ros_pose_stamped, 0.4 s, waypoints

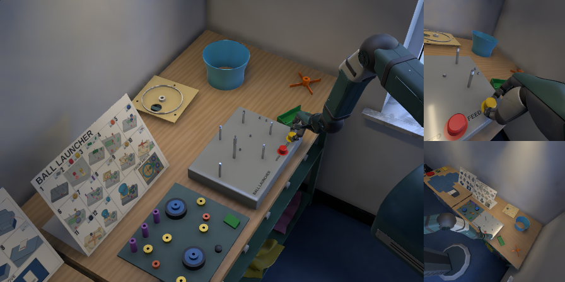R 635 -150 912, 22 23 -95, 77 -64 3, 8, tips 15 31 124, 16 64 125, 6 45 63. Base. Camera -129 884 2249, 51 -44 -74, -65 -76 0
pose: {position: {x: 0.6353, y: -0.1497, z: 0.9125}, orientation: {x: -0.892, y: -0.421, z: -0.152, w: 0.057}}
gripper: {position: 0.0080}
thumb: {thumb_x: 0.0155, thumb_y: 0.0313, thumb_z: 0.1236}
index: {index_x: 0.0159, index_y: 0.0637, index_z: 0.1251}
middle: {middle_x: 0.0065, middle_y: 0.0449, middle_z: 0.0629}
base: {forward: 0.0000, left: 0.0000, turn_left: 0.000}

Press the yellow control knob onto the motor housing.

pose: {position: {x: 0.6353, y: -0.1497, z: 0.9128}, orientation: {x: -0.892, y: -0.421, z: -0.153, w: 0.056}}
gripper: {position: 0.0000}
thumb: {thumb_x: 0.0165, thumb_y: 0.0432, thumb_z: 0.1206}
index: {index_x: 0.0169, index_y: 0.0517, index_z: 0.1220}
middle: {middle_x: 0.0065, middle_y: 0.0449, middle_z: 0.0619}
base: {forward: -0.0001, left: 0.0000, turn_left: 0.000}
